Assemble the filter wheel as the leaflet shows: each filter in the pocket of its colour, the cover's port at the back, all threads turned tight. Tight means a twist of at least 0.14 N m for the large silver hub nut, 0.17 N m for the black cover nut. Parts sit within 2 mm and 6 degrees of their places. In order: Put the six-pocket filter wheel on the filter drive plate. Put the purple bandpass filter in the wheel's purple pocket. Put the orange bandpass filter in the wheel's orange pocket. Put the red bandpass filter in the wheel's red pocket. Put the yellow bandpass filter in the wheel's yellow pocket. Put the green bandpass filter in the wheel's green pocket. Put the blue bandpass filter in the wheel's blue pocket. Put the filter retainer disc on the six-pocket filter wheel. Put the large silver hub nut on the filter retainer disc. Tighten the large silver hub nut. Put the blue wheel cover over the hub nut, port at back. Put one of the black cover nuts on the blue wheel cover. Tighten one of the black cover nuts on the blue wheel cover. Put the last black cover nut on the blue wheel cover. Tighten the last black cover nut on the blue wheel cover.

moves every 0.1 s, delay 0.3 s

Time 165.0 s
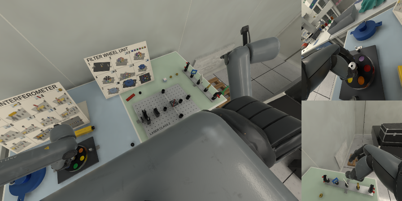C560 R604586371474576559592500540019t517522623i526571625m506544575r487540566e592605259 L396651249499600500553500585027t517475624i525433625m506431625r486457556e375546214 E472560

Re500500501 L499499499500445500500r500503506e500492493
L499500499501445499500r500502506
L500500499501444499500r500501505
L500499499500444499500r500500504
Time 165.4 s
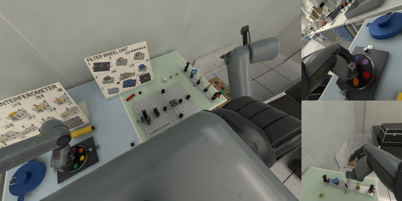C560 R604586371474576559592500540019t517522623i526571625m506544575r487540566e592605259 L396651249499600500490500599033t517478624i526428625m506428625r487458559e376544212 E472560

L499499500500444499500
L499500500501444499500
L500500499501448500500e507484475
L500499499500467500500
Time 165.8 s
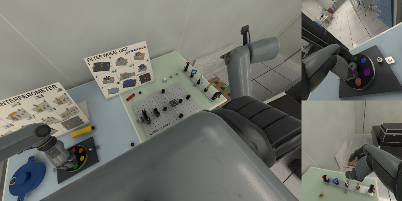C560 R604586371474576559592500540019t517522623i526571625m506544575r487540566e592605260 L396651248499600500419500559033t517478624i526428625m506428625r487460566e377540204 E472560

L499499500
hold
hold
hold
